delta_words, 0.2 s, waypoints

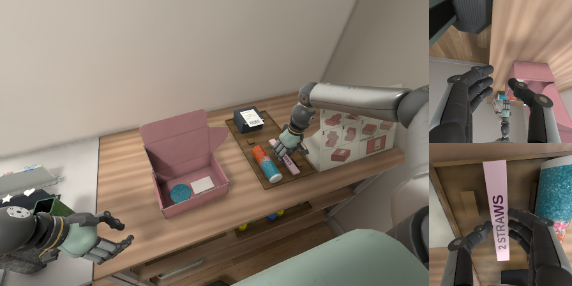R 307 669 528, -2 100 0, -94 -2 -34, 25, tips 0 -23 145, 23 21 147, 0 21 147, -23 21 147. L -249 546 160, 46 86 22, -43 0 90, 26, tips 0 23 145, 23 -21 147, 0 -21 146, -23 -21 147. Base. Head -20 48. Camera 1574, 0 75 67, 100 0 0

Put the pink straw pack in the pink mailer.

R up 56 tipaway 0 close 14t500508498i500496499m500496499r500495499 L right 0 tipaway 0 open 1t500500500i500500500m500500500r500499500 B501500500
